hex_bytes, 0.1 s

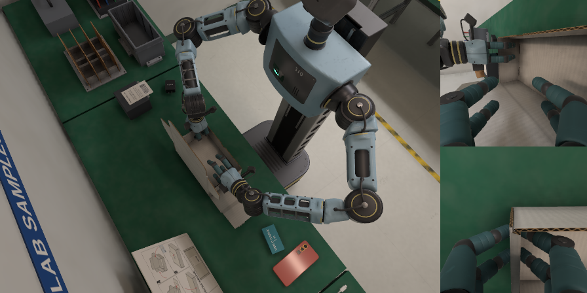R -68 1066 534, 0 100 0, 59 0 -81, 2, tips 19 -8 126, 19 11 129, -19 11 129, -19 -8 126. L 9 979 357, -52 47 72, 28 89 -37, 44, tips 19 32 132, 19 -28 131, -19 -28 131, -19 48 131. Base. Camera 1102, 2 91 40, 100 -2 0

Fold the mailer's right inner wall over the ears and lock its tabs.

800800800800800800FFF8008008008008008008008008008008008007D07B28A072480D7FAA0D8008008008008008008008008008007AF800800800800
